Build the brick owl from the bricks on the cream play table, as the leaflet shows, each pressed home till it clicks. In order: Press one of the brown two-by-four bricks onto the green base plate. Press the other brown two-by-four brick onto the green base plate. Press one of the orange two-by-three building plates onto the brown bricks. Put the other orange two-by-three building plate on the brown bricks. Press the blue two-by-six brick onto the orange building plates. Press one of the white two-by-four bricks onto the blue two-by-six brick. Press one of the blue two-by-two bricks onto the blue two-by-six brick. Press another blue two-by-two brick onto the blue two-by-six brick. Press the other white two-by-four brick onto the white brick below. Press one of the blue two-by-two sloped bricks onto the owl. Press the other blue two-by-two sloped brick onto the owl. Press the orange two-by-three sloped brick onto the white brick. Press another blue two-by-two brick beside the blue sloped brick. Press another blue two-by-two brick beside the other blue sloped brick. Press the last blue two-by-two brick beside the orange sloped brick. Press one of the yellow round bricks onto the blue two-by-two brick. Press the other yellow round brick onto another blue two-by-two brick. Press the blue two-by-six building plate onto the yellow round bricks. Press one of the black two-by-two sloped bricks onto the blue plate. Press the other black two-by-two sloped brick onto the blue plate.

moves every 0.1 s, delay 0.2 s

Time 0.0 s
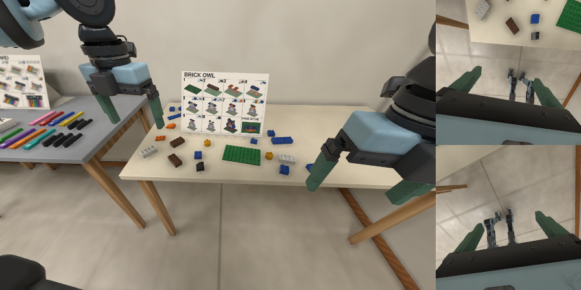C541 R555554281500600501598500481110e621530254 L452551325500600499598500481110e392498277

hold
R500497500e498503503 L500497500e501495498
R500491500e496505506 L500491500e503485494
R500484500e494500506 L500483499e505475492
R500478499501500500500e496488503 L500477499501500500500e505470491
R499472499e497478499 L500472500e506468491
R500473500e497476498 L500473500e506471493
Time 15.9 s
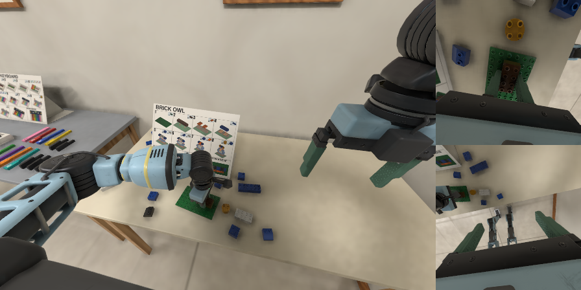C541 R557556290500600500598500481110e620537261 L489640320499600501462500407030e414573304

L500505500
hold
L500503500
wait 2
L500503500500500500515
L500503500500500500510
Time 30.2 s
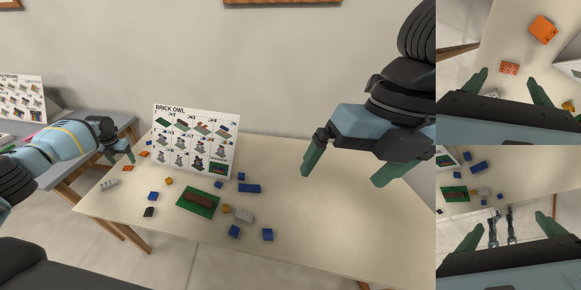C541 R556556290500600500598500481110e620537261 L389634368500600500600500502084e386565292

L501508500500501500500
L501516500500502500500
L501521500500502500500e507506504
L501522501500502500500e508506504
L500516501
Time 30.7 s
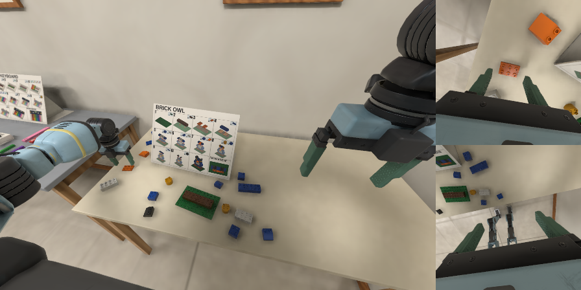C541 R556556290500600500598500481110e620537261 L390638368500600500600500500066e388567293

L500511500
hold
hold
L500500500
L500500500500500500471
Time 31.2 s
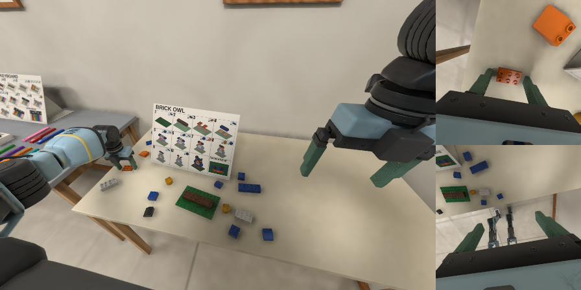C541 R557556290500600500598500481110e620537261 L390644368500600500600500499066e390569294

hold
hold
hold
hold
hold
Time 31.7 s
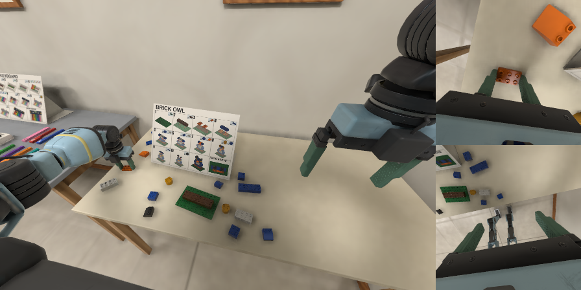C541 R556556290500600500598500481110e620537261 L390644368500600500600500499047e390569294

L500499500
L500491500
L501482499
L507476496500502500500
L517476491500505500500
L533484484500513500500
L546492478499521500500
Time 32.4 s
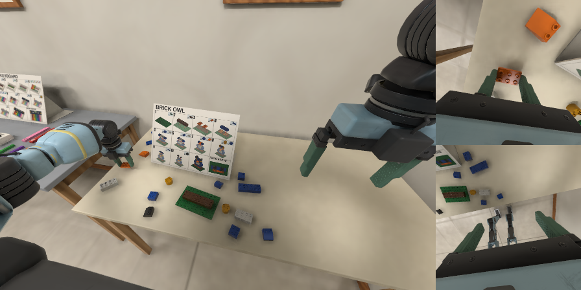C541 R556556290500600500598500481110e620537261 L393635366500600500600500496047e385565291

L554497473499530500500e492497494
L557497472500535500500e495497496
L559497471500538500500e500499500
L558497471499538500500e505501505
L559496471499538500500e509502508
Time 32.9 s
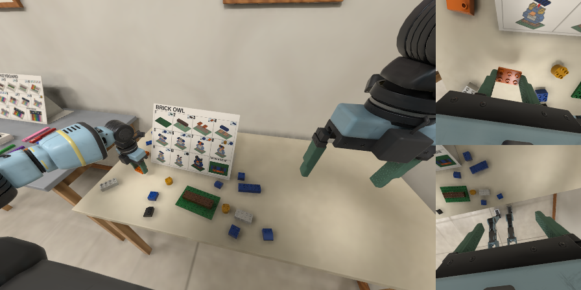C541 R557556290500600500598500481110e620537261 L421632353500600501583501444047e381564288

L559496472499538500500e514503511
L558496472500538500500e518503514
L559498471500538500500e521504516
L558498471500538500500
L558498472500538500500
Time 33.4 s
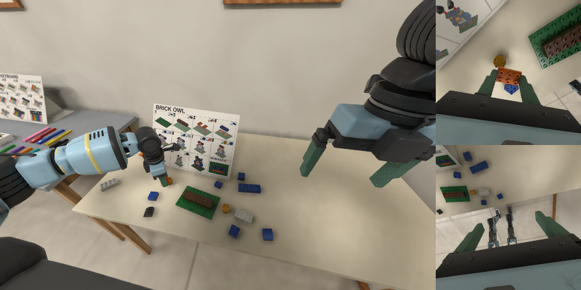C541 R556556289500600500598500481110e620537261 L455630335500600500519500402047e388565294

L558499472499536500500
L556501473499532500500
L547506477500522500500e534505514
L537510482500513500500
L524510488
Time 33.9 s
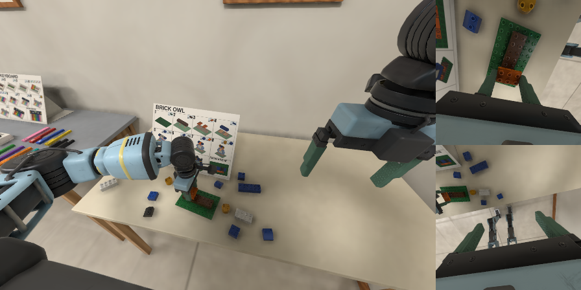C541 R556556290500600500598500481110e620537261 L481631322500600500467500406047e407569303

L513510493
L505506498500500499500
hold
L500500500
hold
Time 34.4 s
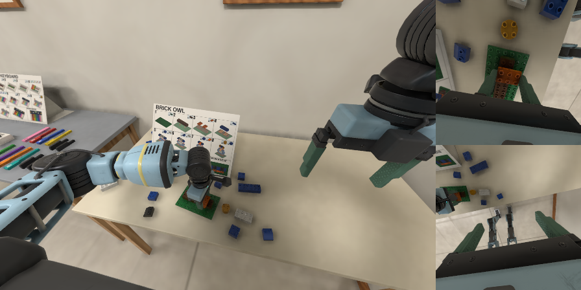C541 R556556290500600500598500481110e620537261 L488635319500600500462500408047e413572304

hold
L500503500
L499506501500499501500
L499506501
L500505500
L500504500
L500504500
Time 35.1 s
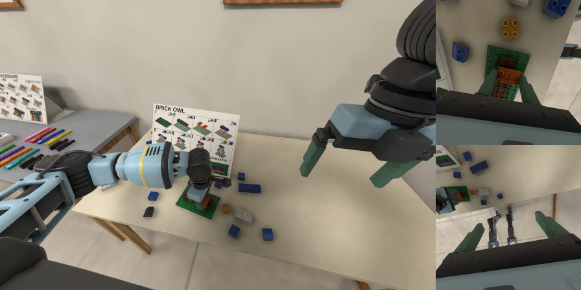C541 R557556290500600500598500481110e620537261 L488637319500600500463499407047e413573304

hold
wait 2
L500504500
L500506500
L500508500
L500509500
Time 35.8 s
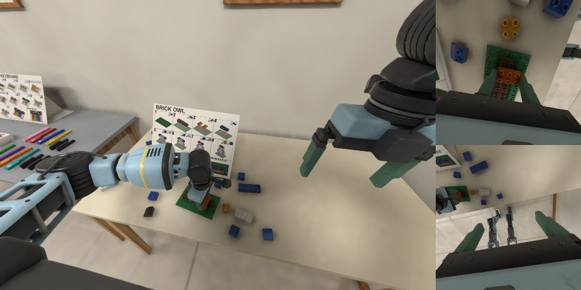C541 R557556290500600501598500481110e620537261 L488638319500600500463500407047e413573304

L500507500
hold
L500504500
L500501500
L500500500
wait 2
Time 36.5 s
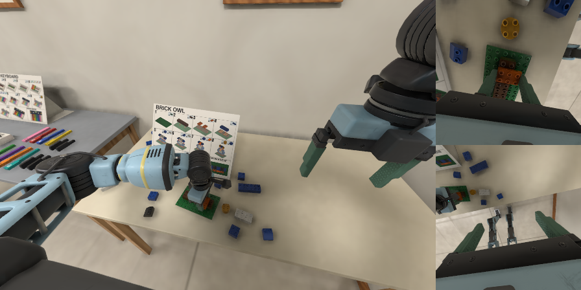C541 R557556290500600500598500481110e620537261 L488638319500600500463500407047e413573304

L500500500500500500519
hold
hold
hold
hold
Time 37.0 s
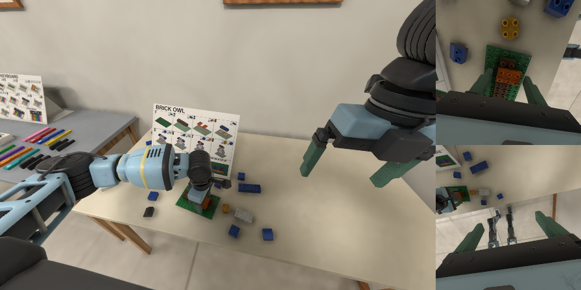C541 R557556290500600500598500481110e620537261 L488638319500600500463500407066e413573304

hold
L500496500
L500487500
L497475500500501500500
L491464501500503500500
L480458503500508500500e479476499
L466458505500515500500e469473494
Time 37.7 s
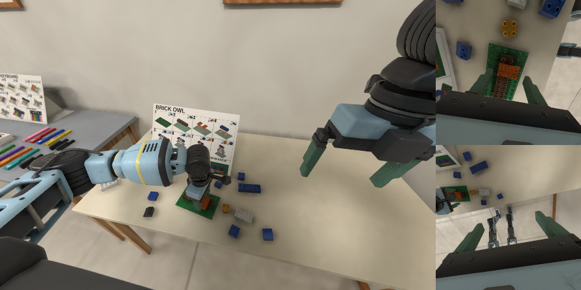C541 R556556290500600500598500481110e620537261 L487628319500600500461500408066e411569304

L457459507500520500500e462473488
L454459507500522500500
L454458507500523500500
L454459507500523501500
L455460507500523501500
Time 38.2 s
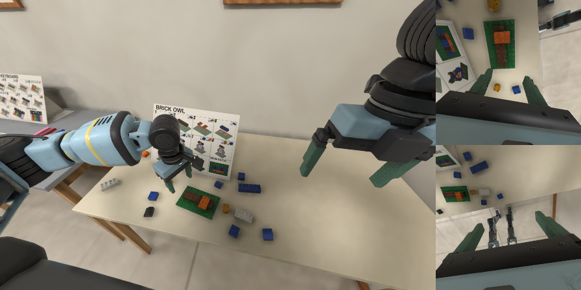C541 R557556290500600500598501481110e620537261 L465605323500600501431501428066e392555298

L454459508500524500500
L454459508500523500500
L455460507500522501500
L459464506500518501500
L466470506500512500500
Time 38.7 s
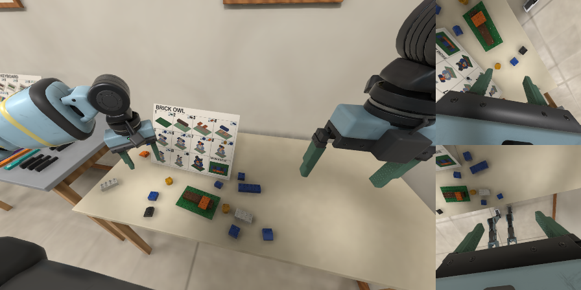C541 R557556290500600500598501481110e620537261 L440583327500600501407500463066e377547286

L475478504499507500500e492489490
L484486503e495493494
L492492502
L497498501
hold
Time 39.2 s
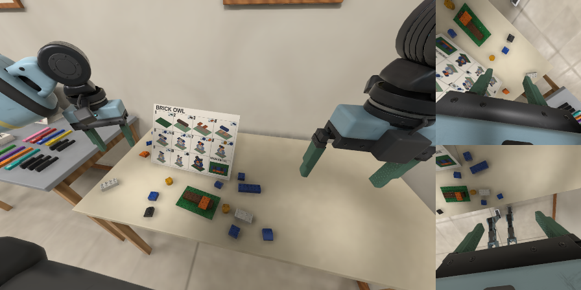C541 R557556290500600500598500481110e620537261 L428572329500600499403500474066e373543281

hold
L500500500
B501502499
B507505497
B515510493
L499502502500500500500 B523515489
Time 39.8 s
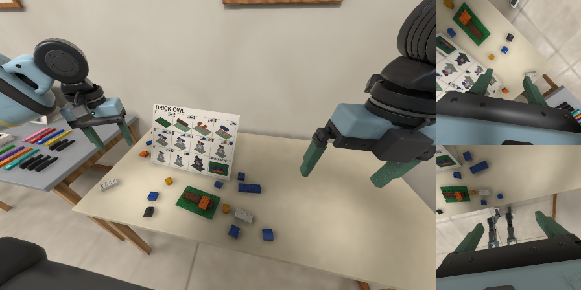C541 R556556290500600501598501481110e620537262 L428572330500600500403500474066e373543282

B531520485
B538524482
B543528479
B548531477
L500501502 B552533475
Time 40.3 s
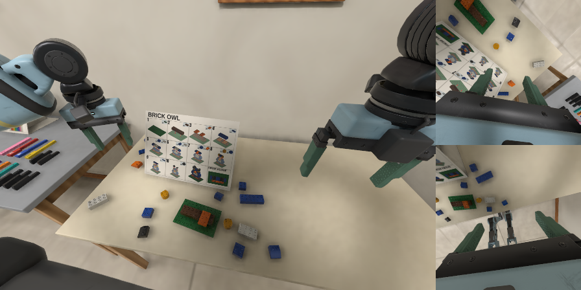C541 R556556290500600501598501481110e620537261 L428572329500600500403500474066e373543282

B554534474
B555535473
B556536473
B554535474
B552533475
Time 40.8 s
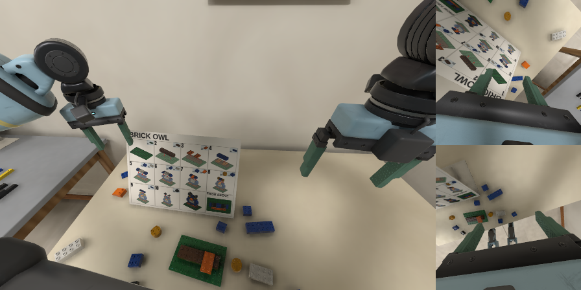C541 R557556290500600501598500481110e620537261 L428572329500600500403500474066e373543281

B548531477
B544528479
B538525482
B531521485
B524516488
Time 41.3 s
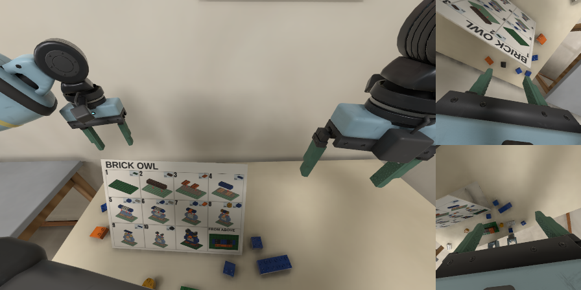C541 R557556289500600500598500481110e620537260 L428572329500600500403500474066e373542281

B517511491
B509506495
hold
hold
hold
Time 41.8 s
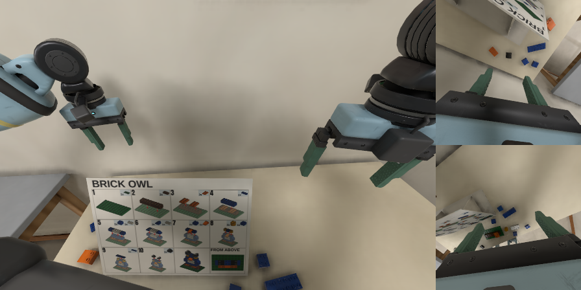C541 R557556289500600500598500481110e620537261 L428572329500600500403500474066e373542281

L500500500
hold
hold
hold
hold
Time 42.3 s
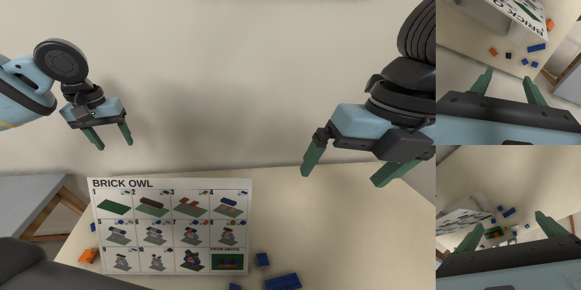C541 R557556290500600500598500481110e620537261 L428572329500600500403500474066e373543281

L503508502500497500500
L506517504500492500500
L508524505500480500500
L509528505500467500500
L510530505500460500500
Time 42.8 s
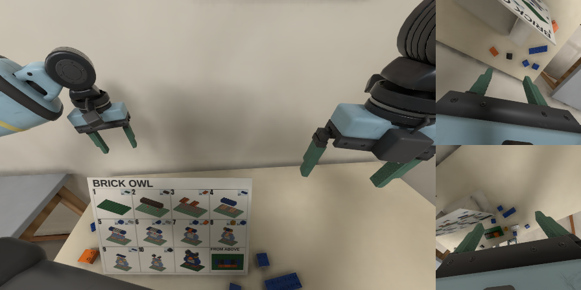C541 R556556290500600500598500481110e620537261 L431580331500600500411500454066e373545282

L510529506500457499500
L509528506500456499500e505506505
L509528506500456500500e506506506
L509529505500456500500e506508506
L509529505499456499500e506510506
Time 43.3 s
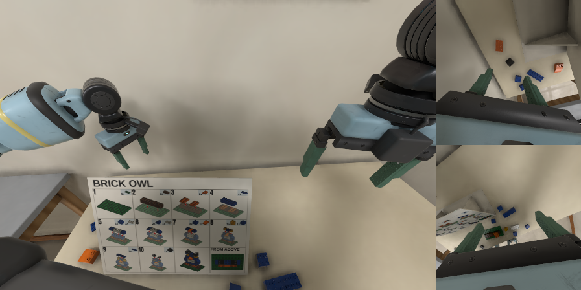C541 R556556290500600501598500481110e620537261 L435594334500600500464500407066e376549285

L509528506500455499500e505510505
L509528506500455500500
L510528505500456500500
L510529505500456500500
L509529506500457500500
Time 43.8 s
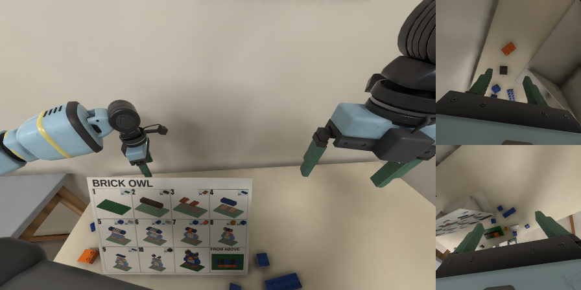C541 R556556289500600500598500481110e620536261 L441609336500600500544500410066e380555288

L509528506500459499500
L509528505500466499500e509510506
L509527505500474500500
L507521505500486500500
L505514503500495500500
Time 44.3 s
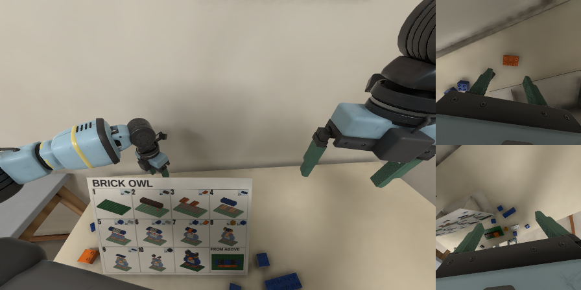C541 R556556289500600500598500481110e620536261 L446625339500600500590500457066e385561292

L502507501
hold
hold
hold
hold
L501500500e500491502
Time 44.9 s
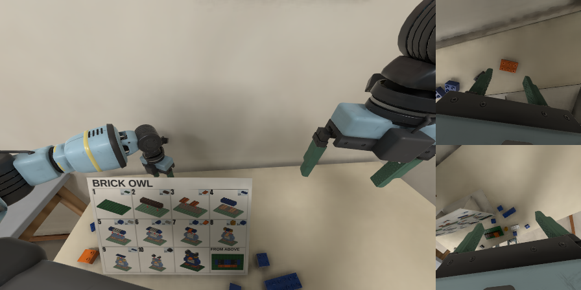C541 R556556289500600500598500481110e620537261 L447629340500600500592500461066e386563292

Le501484504
Le501480504
Le501479504
Le502479504
Le503480504
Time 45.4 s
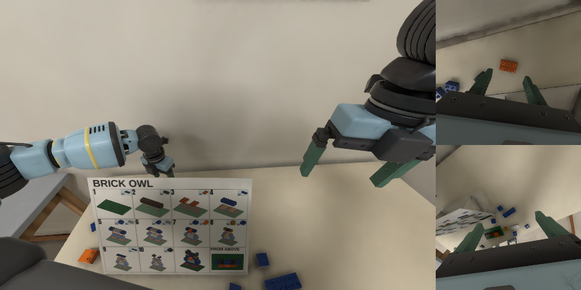C541 R556556290500600500598500481110e620537261 L447629340500600500592500461066e387556294

Le504479504
Le506480505
Le507479505
L501500500e507478504
Le508479504
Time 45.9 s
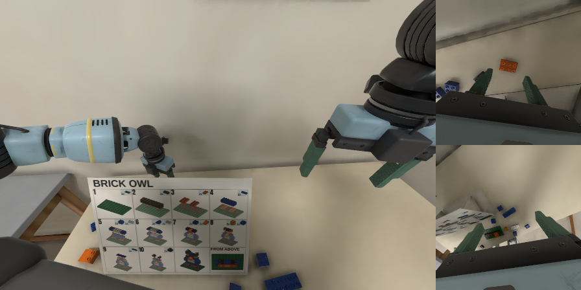C541 R557556290500600500598500481110e620537261 L447629340500600500592500461066e389545297

Le509480504
Le511478504
Le510479503
hold
hold
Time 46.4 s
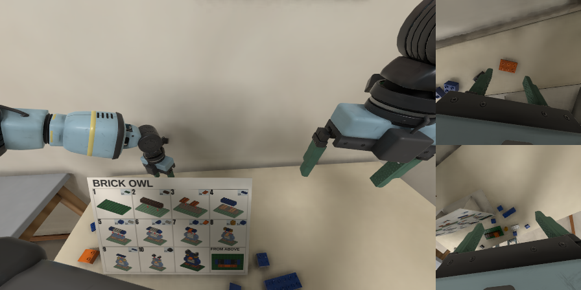C541 R556556290500600501598500481110e620537261 L447629340500600500592500461066e395534299

hold
L500505500500500499500
L499511500
L499512500e497511500
L499509500e497511500
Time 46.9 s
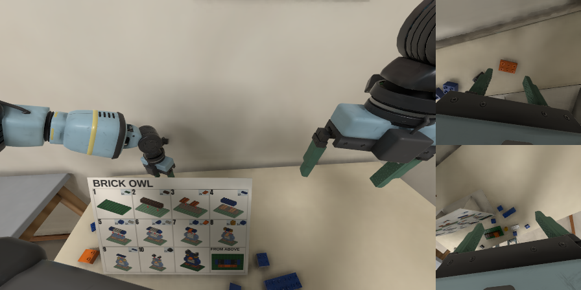C541 R557556290500600500598500481110e620537261 L447631340501600500592499461066e395535299

Le498508500
L499501500
hold
L500501500
L501501500
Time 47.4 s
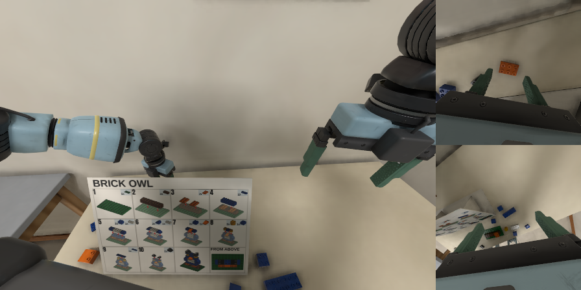C541 R556556290500600500598500481110e620537261 L446634340501600500592499461066e394538299

L501508500e499507500
L500516500e499516501
L499522499e499521501
L500522500e500521501
L500516501501500501500e501515501
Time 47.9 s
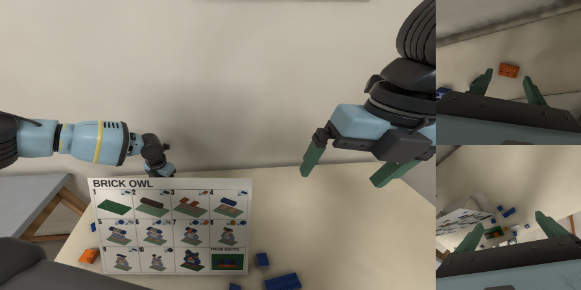C541 R557556290500600500598500481110e620537261 L446640339501600499592499461066e394544299

L500510500e501508501
L501504500e500502500
L500501500
hold
L500501500500500500471
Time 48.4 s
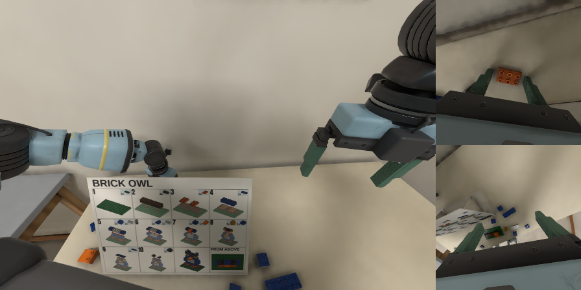C541 R556556289500600501598500481110e620537261 L447644339500600500592500461066e394548300

hold
L500500500
hold
hold
hold
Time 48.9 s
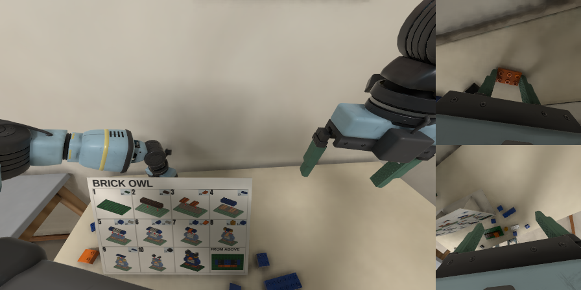C541 R556556289500600500598500481110e620537261 L447644339500600500592500461047e394548300

L500498500
L500490500
L500478500
L500459499
L500443499e488472490
L500434499e489469489
L500433499499501500500e490472489
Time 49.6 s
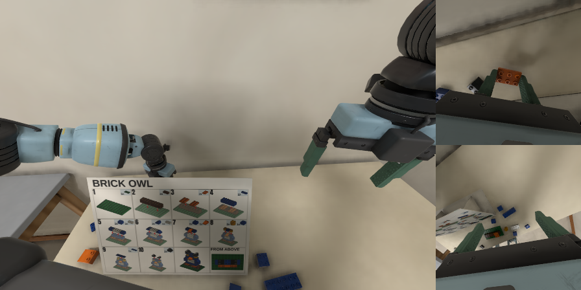C541 R556556289500600500598500481110e620537261 L447628339500600501592500461047e390540297

L501432499e493474489
L500433499e497474491
L500433499e497475490
L500433500e500474491
L500443499
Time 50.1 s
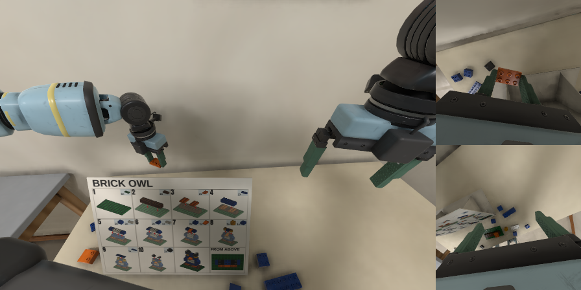C541 R557556289500600500598500481110e620537261 L446591339500600501592500461047e386526291

L501452500
L500468500
L500480500
L500491500
hold
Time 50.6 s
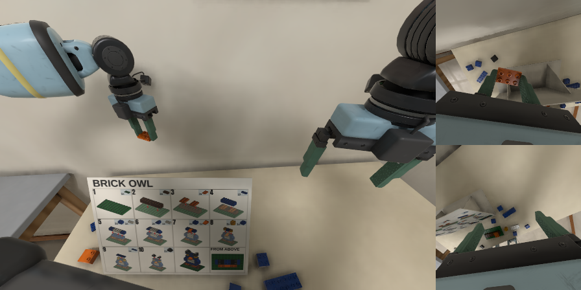C541 R556556290500600500598500481110e620537261 L446570339500600500592500461047e387518289

hold
hold
B497498501
B493494503
B488489506
B483484509
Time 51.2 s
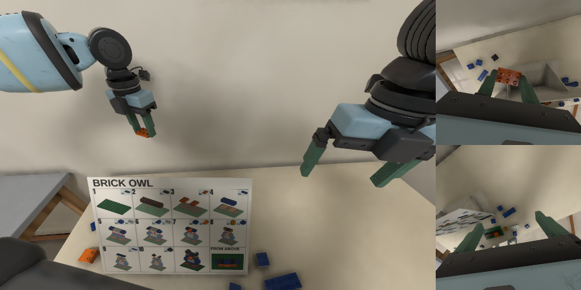C541 R557556289500600500598500481110e620537261 L447569339500600500592500461047e388518289

B478480511
B474476512
B470473514
B467470516
B464468518
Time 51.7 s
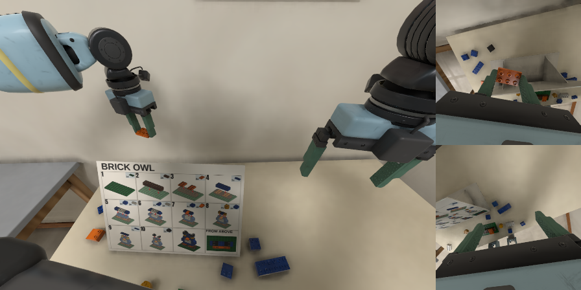C541 R557556289500600500598500481110e620537261 L447569339500600500592500461047e388518288

B461465519
B460463520
B458461521
B458461521
B458461521
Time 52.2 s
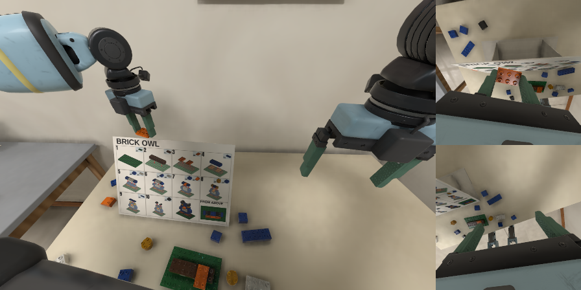C541 R557556290500600500598500481110e620537261 L447569339500600500592500461047e388518289

B458461520
B458462520
B460464520
B463466519
B465468517
